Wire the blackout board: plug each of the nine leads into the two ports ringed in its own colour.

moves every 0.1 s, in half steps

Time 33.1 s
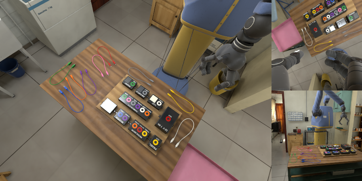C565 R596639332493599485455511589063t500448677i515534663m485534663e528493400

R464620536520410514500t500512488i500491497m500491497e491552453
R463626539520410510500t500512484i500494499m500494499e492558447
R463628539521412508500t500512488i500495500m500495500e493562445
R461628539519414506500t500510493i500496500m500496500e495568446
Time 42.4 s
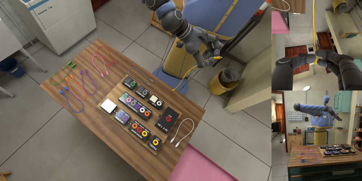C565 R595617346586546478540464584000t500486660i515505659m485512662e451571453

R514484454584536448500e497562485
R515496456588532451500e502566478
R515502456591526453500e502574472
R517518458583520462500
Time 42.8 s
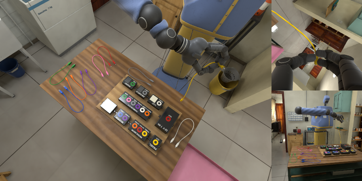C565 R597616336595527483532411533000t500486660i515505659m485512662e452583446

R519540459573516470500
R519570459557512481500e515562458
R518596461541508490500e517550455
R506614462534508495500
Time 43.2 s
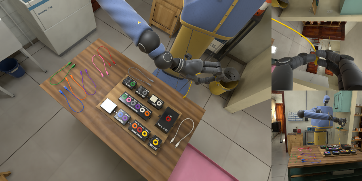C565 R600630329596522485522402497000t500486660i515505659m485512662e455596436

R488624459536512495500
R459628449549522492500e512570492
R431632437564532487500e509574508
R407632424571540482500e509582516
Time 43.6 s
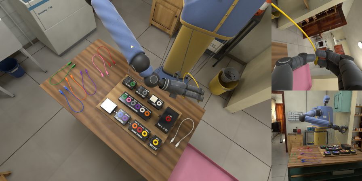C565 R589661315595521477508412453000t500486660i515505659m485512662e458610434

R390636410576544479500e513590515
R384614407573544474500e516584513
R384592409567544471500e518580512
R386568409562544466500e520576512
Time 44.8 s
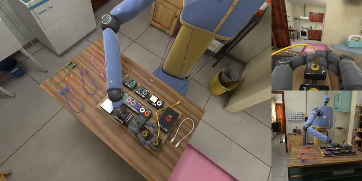C565 R543706269579514440440498420000t500486660i515505659m485512662e474650429

R517496487
R509496494e505496487
Re502496490
hold
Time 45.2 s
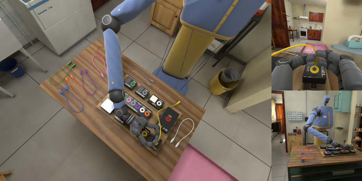C565 R545706267578514439439498421000t500486660i515505659m485512662e474649427

hold
hold
R504496503504500503500
R503498505508500512500
R503500507511500518500
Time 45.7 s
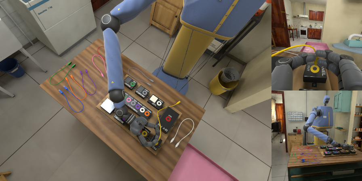C565 R545706268578519440439498421000t500486660i515505659m485512662e473647427

R503504507509500514500
R503508505
R504508501
R505506497
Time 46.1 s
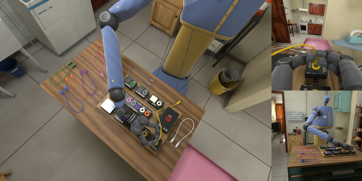C565 R545708268576526441439497421000t500486660i515505659m485512662e472644427

R507506497
R507506497
R504506501
R502506502
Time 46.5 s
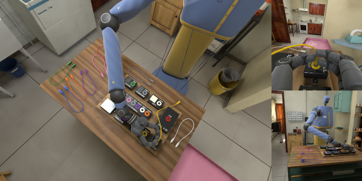C565 R546710268576526441439497421000t500486660i515505659m485512662e473645426

R502508502
R502510502
R502496502
hold
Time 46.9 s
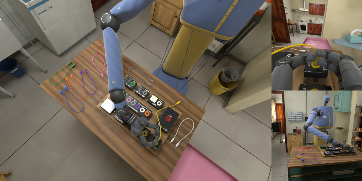C565 R545711268576526441439497421000t500486660i515505659m485512662e473646426

hold
R504498501
hold
hold
R504496501
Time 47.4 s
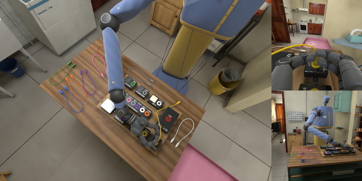C565 R545711268576526441439497421000t500486660i515505659m485512662e473646426

R504494501
R504490501498500498500
R506492499493500493500
R506500499488500487500
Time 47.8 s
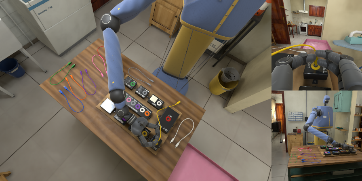C565 R546710268577521440439497421000t500486660i515505659m485512662e474647426

R506506501492500490500
R504506501
R502504500
R502506502
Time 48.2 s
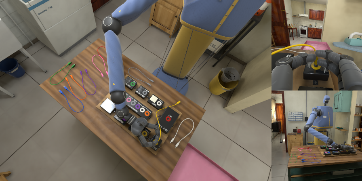C565 R546711267578517440439497421000t500486660i515505659m485512662e476651427

R502508502
R502512502500500500500
R504514503
R504516503
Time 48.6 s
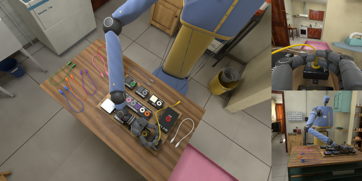C565 R546712267578517439439497421000t500486660i515505659m485512662e477652426

R504520503
R504520503
R504522503
R504526503
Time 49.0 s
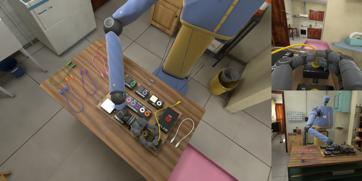C565 R546713267578516440439496421000t500486660i515505659m485512662e477653426

R504532503
R504536503
R504540503
R504498501502500500500
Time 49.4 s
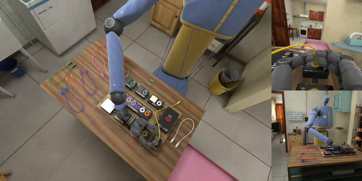C565 R546713267578516440439496421000t500486660i515505658m485511662e478653425

hold
R504500501
hold
hold
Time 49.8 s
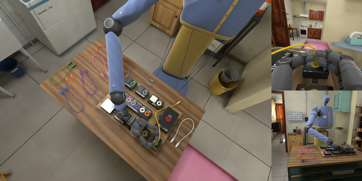C565 R546713267578516440439497421000t500486660i515505659m485511662e477653426

hold
R504496503
hold
hold
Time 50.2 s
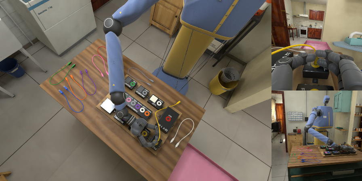C565 R546713267578516440439497421000t500486660i515505659m485512662e477653426

hold
Rt500520486i500489493m500481488
R504498503t500510492i500498497m500491493
R504500503t500496498i500511500m500504496
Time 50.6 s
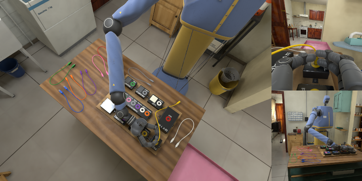C565 R546713267578516440439497421000t500486660i515506659m485512662e477653427

Rt500490499i500517501m500511498
Rt500488500i500518502m500511499
Rt500492500i500511501
R502498502t500497500i500504500m500503500
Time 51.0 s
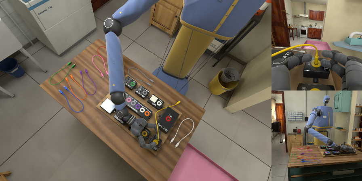C565 R546713267578516440439497421025t500476659i515523660m485523660e477653427

hold
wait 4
R497498504
R489498512
R478494520
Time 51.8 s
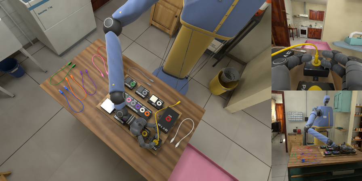C565 R545714269578516440439497421025t500475659i515523660m485523660e476653428

R468488528500500502500
R465472532494498507500
R472446525484494519500
R484424519471488533500e460428508
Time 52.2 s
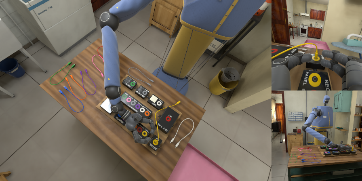C565 R538710274578518440440492420025t500475659i515523660m485523660e471648434

R504412519457480550500e456402495
R525422526449470561500e462390486
R547442540445462568500
R560468557447456569500
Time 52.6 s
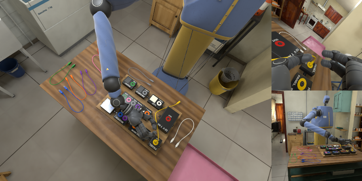C565 R542694280579531446472441424025t500475659i515523660m485523660e462626433

R574484568448450567500
R579494575448444563500
R582500578449438561500e499406463
R582498578449436559500e506400458
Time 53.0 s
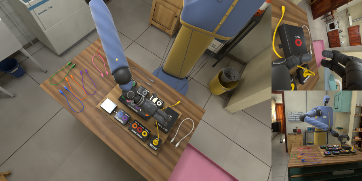C565 R557692296578550461531416455025t500475659i515523660m485523660e459606430

R581498574450432555500
R581496574450428553500
R579502571453426550500
R577498571455422548500e538410432
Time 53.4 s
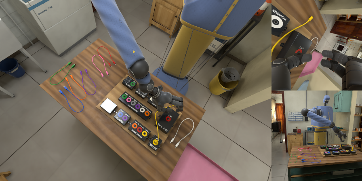C565 R573693312571567476570430512025t500475659i515523660m485523660e462588420

R576498569456420546500e550404424
R574496566457418542500e556406426
R572496566461414539500e565412421
R567500563464412536500e573416421
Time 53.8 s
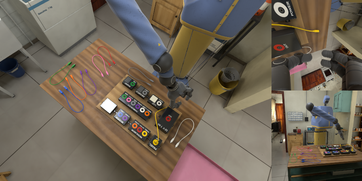C565 R586693325559580489565461565025t500475659i515523660m485523660e473568405

R562500556465412534500e586412420
R552508547468412534500e583440423
R541518537470410535500e583468423
R529538526475408534500e596472418
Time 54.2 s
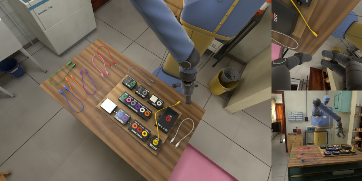C565 R597696337538593500506497600025t500475659i515523660m485523660e490555389

R518556514479410532500e610482412
R511570506485418532500e596518418
R505576503492432527500e582538429
R502570502498448522500e560550445
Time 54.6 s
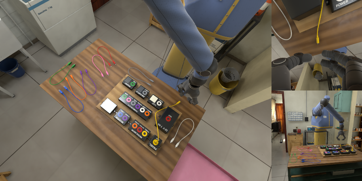C565 R599710339515599506448503586025t500475659i515523660m485523660e510556373

R502550500499470514500e529552467
R504526501e509542486
R502510502500498502500e503518495
Re500508498
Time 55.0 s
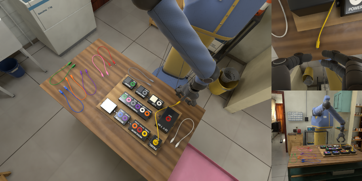C565 R598718339508599507437500577025t500475659i515523660m485523660e515563368

hold
hold
hold
hold
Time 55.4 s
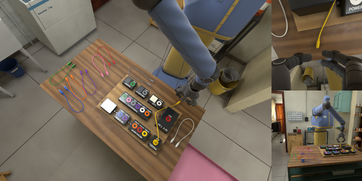C565 R599718339508599507437500577025t500475659i515523660m485523660e515563368

hold
R496508497500502500500
R487516491500504500500
R477522485500508500500
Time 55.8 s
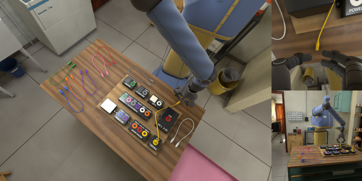C565 R596721338509599507438500579025t500475659i515523660m485523660e514565368

R472520478500510500500
R475522481500508500500
R482520486500506500500
R493520494
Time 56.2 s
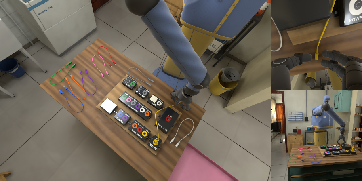C565 R591725334509599507443499582025t500475659i515523660m485523660e511569369

R500520500e489536502
R504518501e487544503
R502514500e482538507
R502510502e489524504
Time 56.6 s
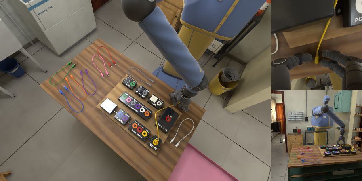C565 R591729334509599507443499582025t500475659i515523660m485523660e509576370

R504506503e496516501
hold
R502498500
R502498500i500500501
hold
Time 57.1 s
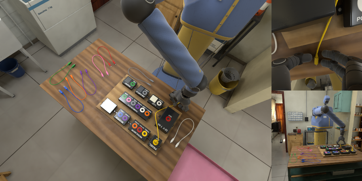C565 R591730334509599507443500582025t500475659i515523660m485523660e508578370

hold
R502500500
R502502500
R502498500
Ri500500501
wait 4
R504498501t500504500i500497501m500497500
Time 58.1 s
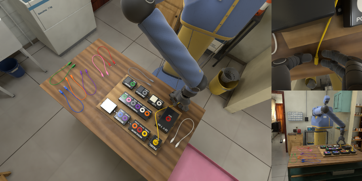C565 R591730334509599507443499582025t500475659i515522660m485523660e508578370

Rt500505500i500495500m500495500
Rt500505500i500495500
Rt500504500i500495500m500495500
Rt500503500i500495500m500495500
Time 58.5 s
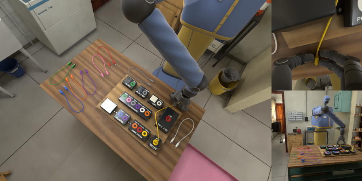C565 R591730334509599507443500582014t500481659i515517660m485518660e508578370

Rt500503500i500495500m500495500
Rt500503500i500495500m500495500
Rt500504500i500495500m500495500
Rt500504500i500495500m500499500
